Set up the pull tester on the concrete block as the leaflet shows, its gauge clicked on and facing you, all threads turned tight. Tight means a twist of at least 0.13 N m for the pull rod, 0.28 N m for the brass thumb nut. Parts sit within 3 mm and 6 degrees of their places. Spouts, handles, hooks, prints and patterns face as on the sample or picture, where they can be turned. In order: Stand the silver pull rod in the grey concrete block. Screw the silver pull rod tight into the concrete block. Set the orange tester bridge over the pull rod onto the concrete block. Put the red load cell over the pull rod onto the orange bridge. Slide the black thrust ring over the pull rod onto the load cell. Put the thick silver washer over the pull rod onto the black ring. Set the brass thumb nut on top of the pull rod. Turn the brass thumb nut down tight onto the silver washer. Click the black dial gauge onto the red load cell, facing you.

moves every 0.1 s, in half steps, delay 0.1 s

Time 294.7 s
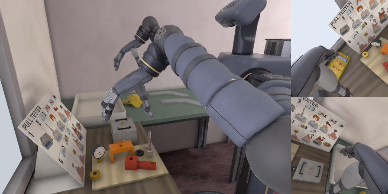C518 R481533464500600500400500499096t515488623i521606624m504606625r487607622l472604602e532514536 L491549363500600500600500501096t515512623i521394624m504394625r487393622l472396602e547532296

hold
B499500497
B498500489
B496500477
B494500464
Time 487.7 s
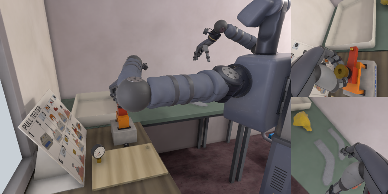C518 R592532544500600500446500584096t515488623i521606624m504606625r487607622l472604602e680514539 L471573458501600499570499429030t516475624i524431625m506430625r490459564l479461558e495535361

L500498500502574501500t502467487i498518495m500518493r500500497l501499497
L500498500500576500500t501470490i498516496m500515495r500500497l501500498
L499498502500576500500t500474491i498514496m501514495l500500498
L502498501502576501500t500477493i498512497m500512496r500500497l500500498
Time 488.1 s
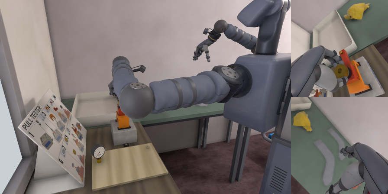C518 R592532544500600500446500584096t515488623i521606624m504606625r487607622l472604602e680514539 L471573458501600499523499403029t516475624i524431625m505431625r491460561l479461555e496536359

L502498501502576501500l500500498
L502498501500576500500t500475492i498513497m500513496r500499497l500499498
Re500502500 L502498501500576500500t500471490i498514496m500514495l500499498e482470542
L502498501500576500500t499468488i498516495m500516494
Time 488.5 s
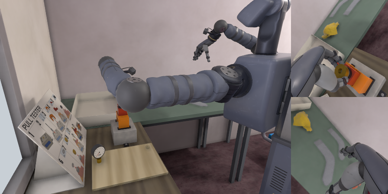C518 R592533544500600500446500584096t515488623i521606624m504606625r487607622l472604602e680514539 L471573458501600500469500405029t518475624i524431625m506432625r491459558l479460552e493532365

L503498499500576500500t499466487i498517495r499499499l500499499
L503498499500576500500t498467487r499499499l500499499
L503498499500576500500e483468568
L503498499500578500500
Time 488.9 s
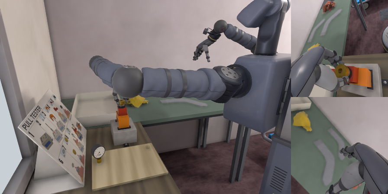C518 R592533544500600500446500584096t515488623i521606624m504606625r487607622l472604602e680514539 L471573458500600500424500435028t520475624i524431625m505432625r490458557l478458551e489526378

L503498499500578500500t495467487r500499499
L503498497500578500500
L503498497500578500500t491467487
L503498499500572500500e497486565
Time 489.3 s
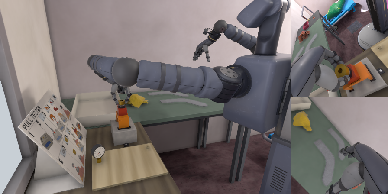C518 R592532544500600500446500584096t515488623i521606624m504606625r487607622l472604602e680514539 L471573458501600500401501485027t523474624i524432625m505432625r490457556l478458551e487523393

L501498503500546500500
Lt487468487i498515495m501516493
hold
Lt484469487
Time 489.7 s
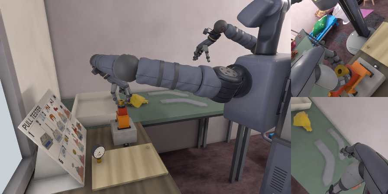C518 R592533544500600500446500584096t515488623i521606624m504606625r487607622l472604602e680514539 L471573458501600500400501504026t525474624i524433625m504433625r490457556l478458551e487522398

Lt490475491i499511496m501512495
Lt495492498i500504499m501504499
Lt500501500i500499500m500499500
Lt499502500i500498500m500498500
L500498500t498503500i499497500m500496500
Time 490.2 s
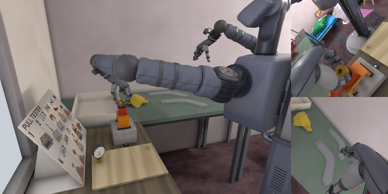C518 R592532544500600500446500584096t515488623i521606624m504606625r487607622l472604602e680514539 L471573458501600500400501504029t527475624i524431625m504432625r490457556l478458551e487522398

L500498500499502502500t498504500i500496500m500496500
Lt493507500i500494500m501493500r500500503l500502504
L500500500t491506500m501496500r500501504l500501503
Lt492503500r500502507l501502506
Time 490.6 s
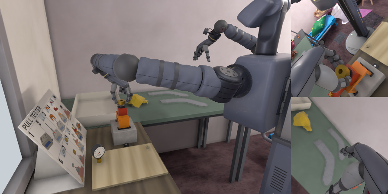C518 R593533544500600500446500584096t515488623i521606624m504606625r487607622l472604602e680514539 L471573458500600499400500505040t522481624i524426625m505426625r490457557l478459553e487522398

Lm501500500r500501504l501501504
Lm501500500r500499504l500500503
Lt499499500r500500502l500500502
L500496500r500500502l500500502
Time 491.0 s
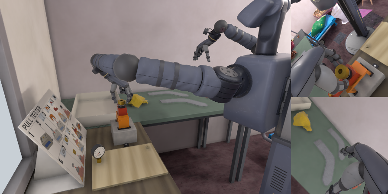C518 R592533544500600500446500584096t515488623i521606624m504606625r487607622l472604602e680514539 L471573458500600499400500505043t516483624i524424625m506425625r490458563l478460557e487522398

L500486500
L500474496500496500500r500501501
L493464478500478500500r500501501
L486464458500458500500
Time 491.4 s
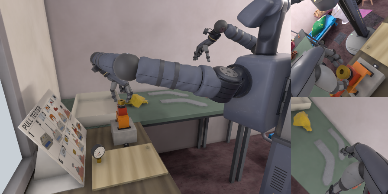C518 R592533544500600500446500584096t515488623i521606624m504606625r487607622l472604602e680514539 L471569457500600499400500502042t516482624i524424625m506425625r490459565l478461559e487521395

L479486443500440500500r500500501
L478512434500430500500r500500501e516526395
L479526437500426500500
L481528444500426500500
